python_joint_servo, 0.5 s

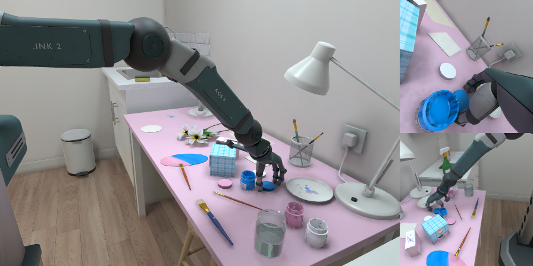R joints 81 82 54 7 -6, 185 -720 15, -6 -2 -100, 24 -97 1, 60, tips 15 9 124, 21 84 126, 4 84 125. Torso joints 695. Camera -411 -247 470, 87 -34 -36, -36 -93 1
arm.servo_j([1.414, 1.431, 0.934, 0.119, -0.107])
arm.gripper.move(0.060)
arm.move_thumb(0.015, 0.009, 0.124)
arm.move_index(0.021, 0.084, 0.126)
arm.move_middle(0.004, 0.084, 0.125)
torso.move(0.695)

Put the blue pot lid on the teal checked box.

arm.servo_j([1.413, 1.424, 0.944, 0.117, -0.106])
arm.gripper.move(0.047)
arm.move_thumb(0.015, 0.016, 0.124)
arm.move_index(0.021, 0.077, 0.126)
arm.move_middle(0.004, 0.076, 0.125)
